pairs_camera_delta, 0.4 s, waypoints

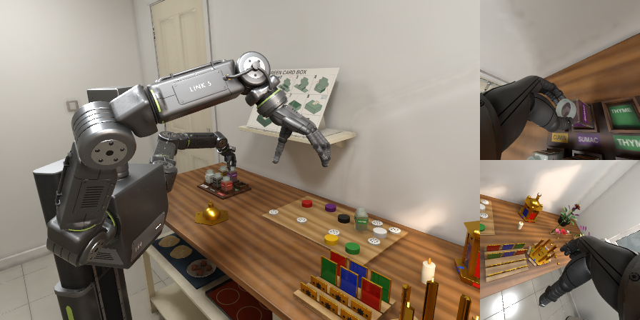R 124 -1 652, 5 96 29, 97 2 -23, 81, tips 13 -10 103, 18 89 104, 3 90 105, -11 90 102, -24 88 86. L -47 42 1715, 4 96 28, -40 28 -87, 30, tips 14 -15 105, 20 -58 105, 6 -57 104, -8 -36 47, -18 -35 43. Base. Camera 1491, -5 -96 -29

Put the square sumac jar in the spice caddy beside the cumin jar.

R: position x=+0 y=+0 z=+0 | L: position x=+1 y=+10 z=+2 grip=-15 thumb thumb_x=+2 thumb_y=-16 thumb_z=-3 index index_x=-2 index_y=+10 index_z=-3 middle middle_x=+0 middle_y=+5 middle_z=-2 ring ring_x=+0 ring_y=+0 ring_z=+0 little little_x=+0 little_y=+0 little_z=+0 | base forward=+0 left=+0 turn_left=+0.0
